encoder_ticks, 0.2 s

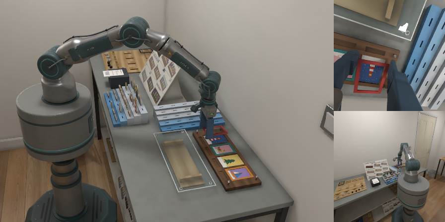R joints 19 59 66 8 59 -31, 685 -199 64, -3 13 -99, -13 98 13, 71. Torso joints 194. Base. Camera 305 -1520 974, 13 84 -52, 99 -14 3
2267,2717,2803,2135,2716,1695,71,194,0,0,2048

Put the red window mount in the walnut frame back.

2268,2727,2793,2134,2713,1695,69,194,0,0,2048
